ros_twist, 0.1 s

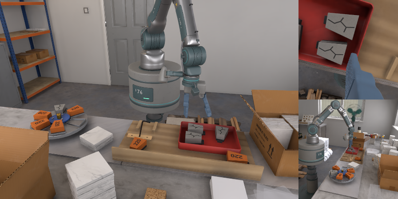R 391 369 917, 3 0 -100, 28 -96 1, 78. Base. Camera 1157 610 1353, -79 -44 -42, -49 87 -1

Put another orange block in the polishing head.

twist: {linear: {x: 0.000, y: 0.000, z: 0.000}, angular: {x: 0.00, y: 0.00, z: 0.00}}
gripper: {position: 0.078}
cmd_vel: {linear: {x: 0.000, y: 0.000}, angular: {z: 0.00}}
